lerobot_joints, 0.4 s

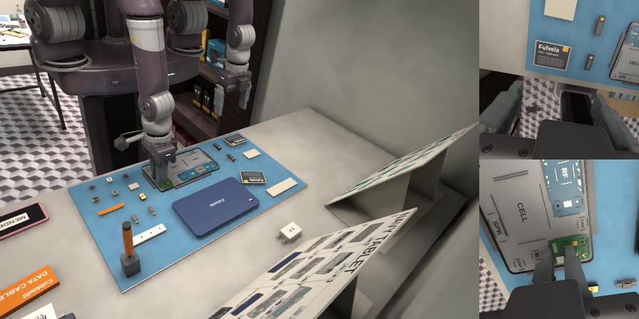R joints -18 35 34 103 3 8 -74, 378 -78 28, 0 0 -100, 100 -1 0, 17. L joints 5 9 28 131 -2 12 -4, 306 219 139, 0 0 -100, 0 -100 0, 94. Torso joints 785. Base. Camera 932 -361 578, -55 58 -60, 64 75 14
{"right_j1.pos": -18.3, "right_j2.pos": 34.7, "right_j3.pos": 33.6, "right_j4.pos": 103.2, "right_j5.pos": 2.6, "right_j6.pos": 7.8, "right_j7.pos": -73.9, "right_grip.pos": 18, "left_j1.pos": 5.1, "left_j2.pos": 8.7, "left_j3.pos": 27.8, "left_j4.pos": 131.0, "left_j5.pos": -1.6, "left_j6.pos": 12.2, "left_j7.pos": -3.6, "left_grip.pos": 99, "t1.pos": 785.0, "forward.pos": 0.0, "left.pos": 0.0, "turn_left.pos": 0.0}

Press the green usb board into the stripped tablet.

{"right_j1.pos": -18.3, "right_j2.pos": 34.6, "right_j3.pos": 33.5, "right_j4.pos": 103.2, "right_j5.pos": 2.5, "right_j6.pos": 8.1, "right_j7.pos": -74.0, "right_grip.pos": 28, "left_j1.pos": 5.2, "left_j2.pos": 8.6, "left_j3.pos": 27.8, "left_j4.pos": 131.2, "left_j5.pos": -1.6, "left_j6.pos": 12.1, "left_j7.pos": -3.7, "left_grip.pos": 99, "t1.pos": 785.4, "forward.pos": 0.0, "left.pos": -0.1, "turn_left.pos": 0.0}
